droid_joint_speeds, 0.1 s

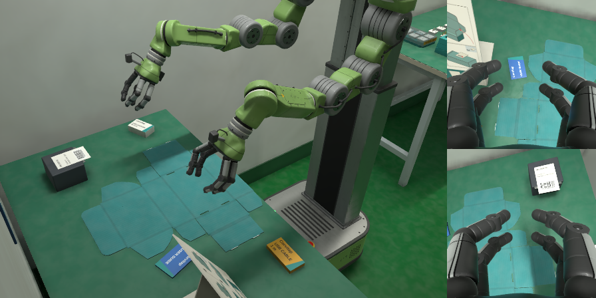R joints 0 23 68 17 25 -82 122, 779 -189 1076, 64 3 -77, -11 -99 -13, 28, tips 18 -22 147, 18 22 147, -18 22 147, -18 -22 146. L joints 8 30 46 41 36 -92 118, 785 260 1077, 64 -5 -77, 8 -99 13, 55, tips 18 35 147, 18 -35 147, -18 -35 147, -18 35 147. Torso joints 733. Base. Camera 1217 971 1830, -45 -65 -62, -83 56 1

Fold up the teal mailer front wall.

[-0.01, 0.03, -0.03, 0.01, 0.00, 0.00, 0.01, 0.78, 0.000, 0.000, 0.000, 0.000, 0.000, 0.000, 0.000, 0.000, 0.000, 0.000, 0.000, 0.000, 0.00, -0.02, 0.03, -0.01, 0.00, -0.01, 0.00, 0.57, 0.000, 0.000, 0.000, 0.000, 0.000, 0.000, 0.000, 0.000, 0.000, 0.000, 0.000, 0.000, -0.063, 0.000, 0.000, 0.00]
